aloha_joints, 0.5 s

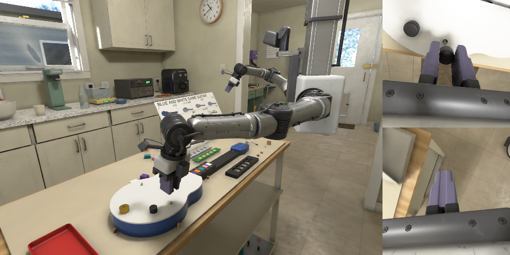R joints 135 72 -116 121 88 -76 -138, 480 -361 271, 52 2 -85, 10 -99 4, 0. L joints 89 61 -81 28 92 -87 123, 532 742 115, 19 -8 -98, -39 -92 0, 21. Torso joints 269. Base. Camera 325 1238 436, 26 -93 -27, -97 -26 -3
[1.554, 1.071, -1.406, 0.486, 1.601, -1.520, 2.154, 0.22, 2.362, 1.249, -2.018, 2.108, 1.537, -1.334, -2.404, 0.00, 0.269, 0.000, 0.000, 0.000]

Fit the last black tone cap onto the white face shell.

[1.528, 1.082, -1.398, 0.506, 1.609, -1.503, 2.161, 0.00, 2.362, 1.249, -2.018, 2.109, 1.537, -1.334, -2.404, 0.00, 0.269, 0.000, 0.000, 0.000]
